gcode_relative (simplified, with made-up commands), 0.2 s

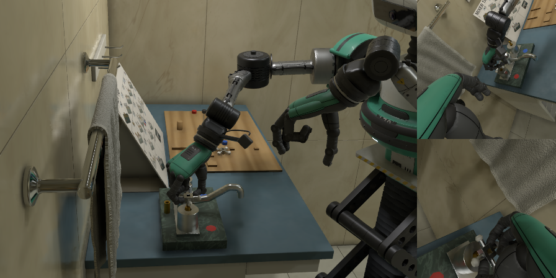R 648 -74 102, 0 -2 -100, 98 21 0, 15, tips 16 24 106, 18 64 108, 6 44 66, -10 42 59, -21 41 53. L 531 174 320, 0 0 -100, -49 87 0, 69, tips 15 -4 125, 24 -89 126, 6 -89 126, -10 -40 66, -21 -39 60. Base. Camera 1053 780 669, -43 -81 -39, -89 45 5

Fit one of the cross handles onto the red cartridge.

T1 G91 G1 X-0.1 Y-0.2 Z-9.5 A0.0 B0.0 C0.0 S12.4
T2 G91 G1 X0.0 Y0.0 Z0.0 A0.0 B0.0 C0.0 S69.3
